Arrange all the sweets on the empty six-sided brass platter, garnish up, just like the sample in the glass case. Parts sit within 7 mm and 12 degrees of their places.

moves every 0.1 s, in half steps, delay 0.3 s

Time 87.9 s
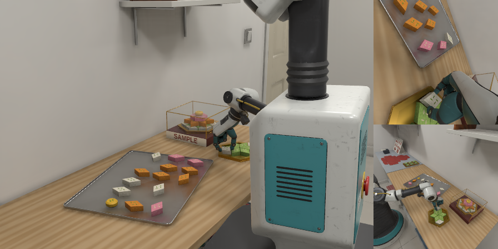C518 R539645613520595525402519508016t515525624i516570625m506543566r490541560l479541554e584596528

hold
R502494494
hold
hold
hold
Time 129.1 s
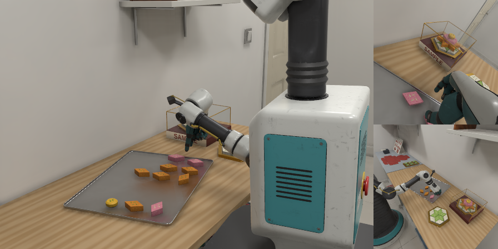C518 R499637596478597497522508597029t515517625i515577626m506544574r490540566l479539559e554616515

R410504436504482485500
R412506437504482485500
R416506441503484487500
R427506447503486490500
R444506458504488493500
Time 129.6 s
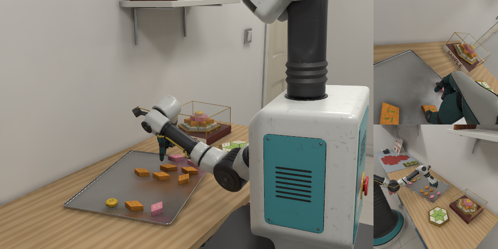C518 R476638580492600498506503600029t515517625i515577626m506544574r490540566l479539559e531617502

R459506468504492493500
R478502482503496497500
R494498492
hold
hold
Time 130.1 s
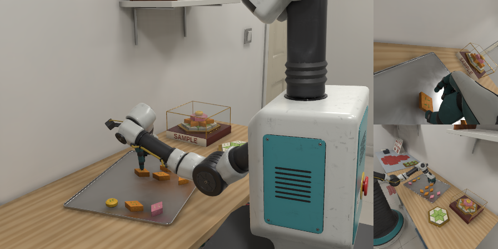C518 R462641570500600500497500600029t515517625i515577626m506544574r490540566l479539559e520615493

hold
hold
hold
R501496498
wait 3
R501514496
R501530496
R501532496
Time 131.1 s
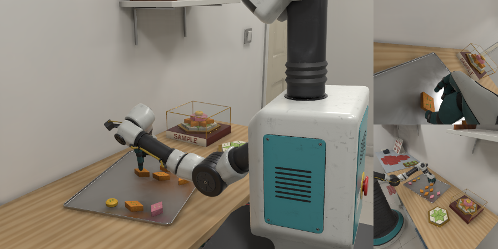C518 R462641570499600500497500600029t515517625i515577626m506544574r490540566l479539559e521615493

R500522497t500506500i500493500
R500512497
R501504498t500506500i500493500
Rt500505500i500493500
Rt500505500i500493500
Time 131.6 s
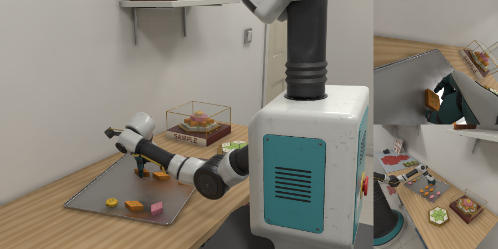C518 R462648570499600500497500600022t515521625i515572626m506544574r490540566l479539559e522617492

Rt500502499i500496499
Rt501506498i501493498m500500499r500500499l500500499
R500494497t501507498i501493498m500500497r500500497l500500498
R500486497t501508499l500500497
R501476496t500507499m500500497r500500497
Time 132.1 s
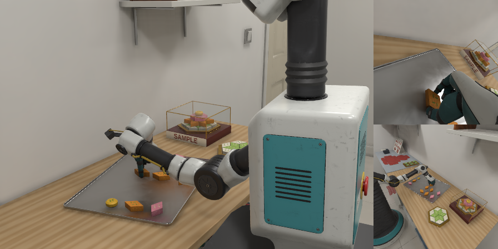C518 R462648570499600500497500600017t515523625i515567626m506544574r490540566l479539559e522617492

R503464497m500500497r500500497l501501498
R503456503
R518460523m500500497r500501498l500501498
R535470545
R553478565500502500500
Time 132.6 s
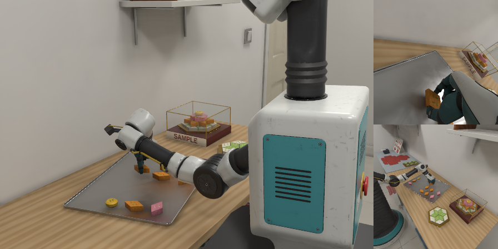C518 R462642571499600500497500600017t515524624i515567626m506544569r490540561l479540555e521616493

R565480575500504500500m500500499r499501499
R574482577501504498500
R578484572501504498500
R582488568500504500500
R585488563502504501500
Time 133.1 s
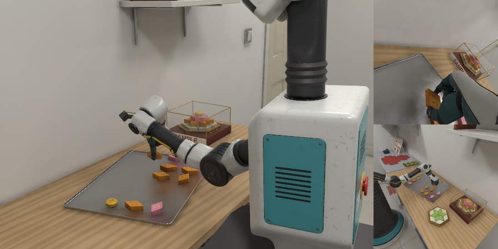C518 R476637588500600500499500600017t515524624i515567626m506544567r490541560l478540554e529612505

R589490558502504501500
R592490555502504501500
R594492552501504498500
R595492548501504498500
R598494545
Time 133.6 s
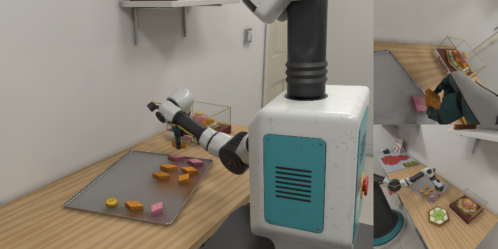C518 R499635605499600500503500600017t515524624i515567626m506544566r490541559l478540554e544609516

R600494542502504501500
R600496536502504501500
R601498535
R594498528501502498500
R585500523500504500500
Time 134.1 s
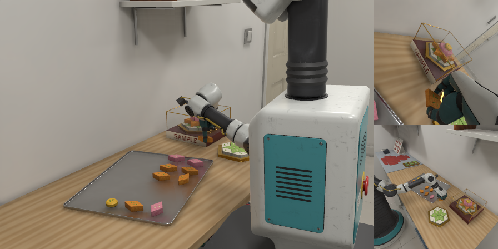C518 R525635618500600501506499600017t515524624i515567626m506544566r490541559l478540554e563605524

R568504515
R551504511
R527500505
R511496499501502498500
R501496496
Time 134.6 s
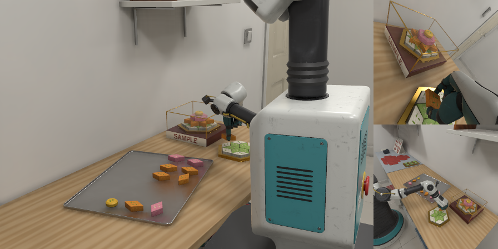C518 R545637625500600501508499600017t515524624i515567626m506544566r490541559l478540554e578601526

hold
R501498496
R501510496502498501500
R498522496503498503500
R498524496
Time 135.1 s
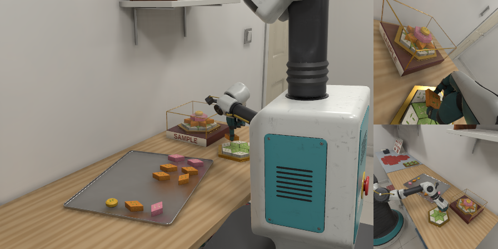C518 R547637625500600501509499600017t515524624i515567626m506544566r490541559l478540554e578601526

R501520496
R501512496
R501506496t501505499i501495499
R501498496t500502500i500498500
Rt500499500i500501500
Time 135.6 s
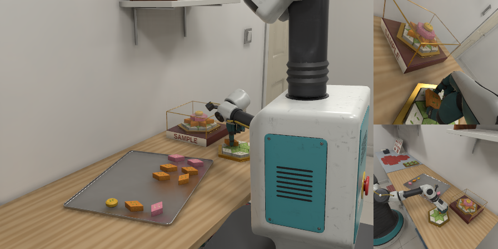C518 R546643625499600502508498600017t515524624i515567626m506544566r490541559l478540554e579603525

Rt500497500i500503500
Rt500495500i500505500
Rt500495500i500506500m500500502r500500502l500500502
Rt500499500i500504500m500500506r500499505l501498503
hold
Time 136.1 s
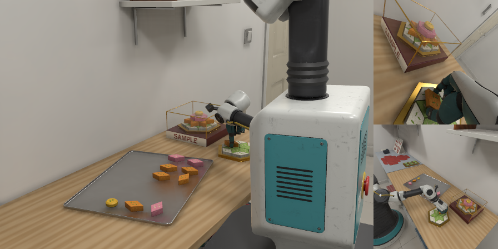C518 R546644625499600502508498600022t515521625i515571626m506544566r490541559l478540554e579603525

Ri500500499m500500505l501499502
R501494496r500500502l500500502
hold
R501494496
Rr500500501l500501501
hold
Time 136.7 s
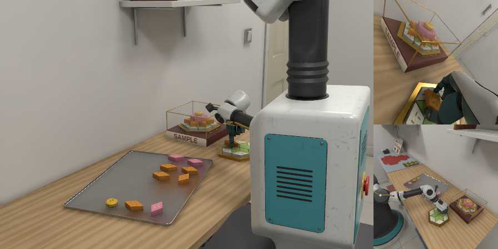C518 R546643625499600502508498600024t515520625i515574625m506543574r490540565l479538558e579603525

hold
R501484496
R501472496
R503462497
R498460493t500497500i500503501
R478466476500498500500
R455480454500494500500i500502500
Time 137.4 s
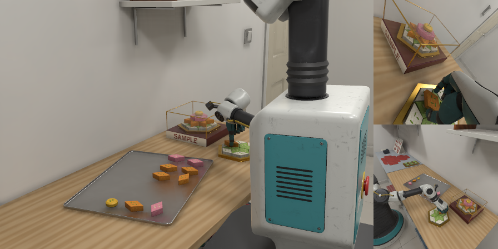C518 R546639625499600502508498600024t515520625i515574625m506544574r490540566l478539560e580601526

R436488436500492500500
R428492427499490502500
R422496422497490500500
R420498424497490500500
R419500425498490499500
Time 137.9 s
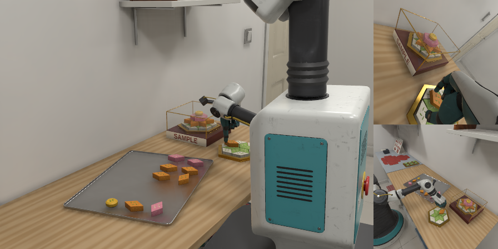C518 R536635615499600503504497600028t515517625i515577625m506544574r490540566l478539560e583604524

R420500424498490499500
R420500424499490502500
R420502424499490502500
R422504425498490499500
R422504425498490499500
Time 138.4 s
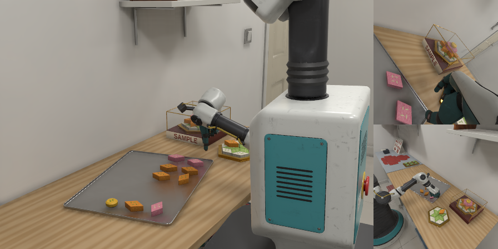C518 R512635593499600501494498600029t515517625i515577625m506544574r490540566l478539560e571616516

R422506425500490500500
R424508426500490500500
R430508431498492499500
R436508436498492499500
R450510451500494500500
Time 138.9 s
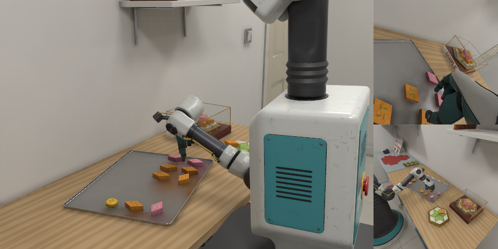C518 R494637576499600501485499599029t515517625i515577625m506544574r490540566l478539560e551626503

R463510464499494502500
R481504479
hold
hold
hold
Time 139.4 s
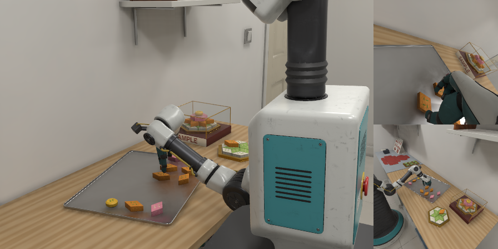C518 R479641562499600500479500598029t515517625i515577625m506544574r490540566l478539560e540629492

hold
hold
R501498498
R500498500
hold
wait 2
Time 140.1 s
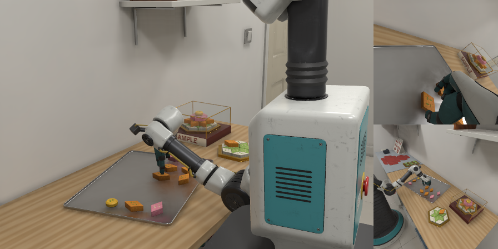C518 R479641562499600500479500598029t515517625i515577625m506544574r490540566l478539560e540629492

R501512496501500498500
R501528496
R501530496
R501522496t500506500i500495500
R501514496
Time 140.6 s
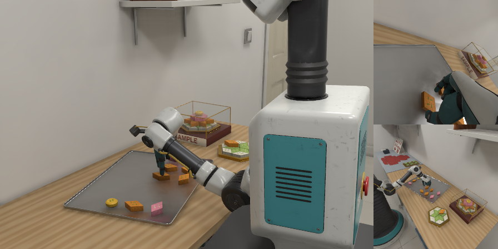C518 R479644562500600500479500598029t515517625i515577625m506544574r490540566l478539560e540630491

Rt500506500i500495500
Rt500505500i500495500
Rt500505500i500495500
R501496498t500505500i500495500
Rt500503499i500497499
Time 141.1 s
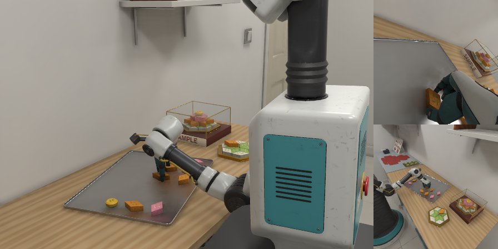C518 R479648562500600500479500598017t515525625i515570626m507544574r490540566l478539560e542631490

Rt500505498i500495498m500500498r500500497l501500498
R500488497m500500497
R500476497t501507499i501494499m500500497r500500497l501500497
R500462497m500500497r500500497
R504456501m500500497l500500498
R522460518500490497500
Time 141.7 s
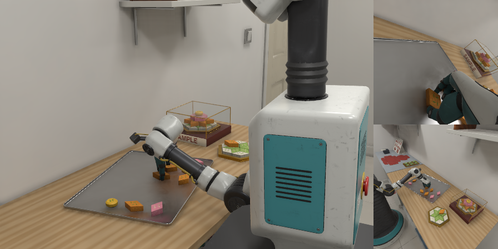C518 R479646562500600500479500598016t515525624i515569625m507544571r490540563l479539557e541630491

R540468536497480495500t500506499m500500497r500501498l500501498
R560478553495472493500
R573480563492468494500
R580482564493466496500
R581484562494468498500
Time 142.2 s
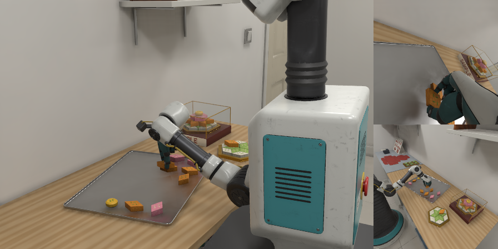C518 R487638569503600498467503594016t515526625i515569625m507544567r490541560l478540554e548626501

R582488558496470499500
R584488559494472501500
R587490562496474502500
R587492562496476505500
R588492563499476507500
